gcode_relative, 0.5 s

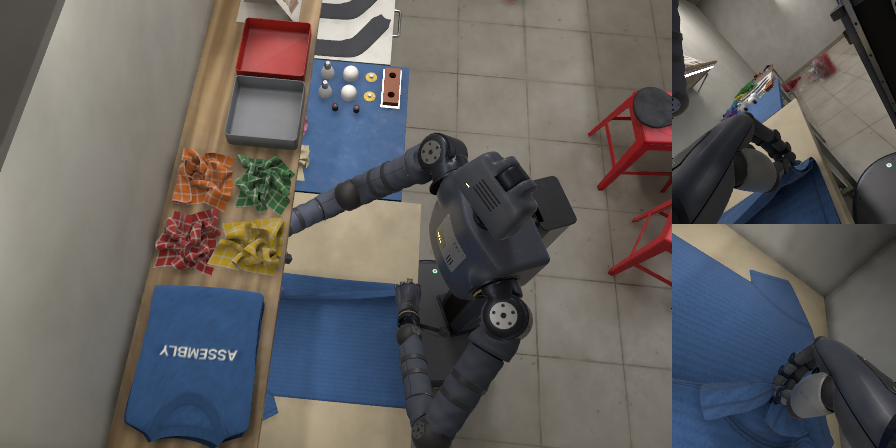R 647 -113 86, 0 1 -100, 55 83 1, 0, tips 16 43 123, 21 57 125, 4 57 125, -13 51 122, -27 53 109. L 175 6 66, -14 -35 -93, 33 86 -38, 0, tips 14 -50 120, 23 -56 126, 5 -59 127, -13 -50 122, -28 -51 109. Base. Camera 557 421 1784, -12 -38 -92, -96 26 1

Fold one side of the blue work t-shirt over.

T1 G91 G1 X9.9 Y23.8 Z-27.0 A-0.5 B-0.1 C1.8 S0.0
T2 G91 G1 X4.8 Y11.2 Z-17.8 A-2.0 B0.9 C0.1 S0.0
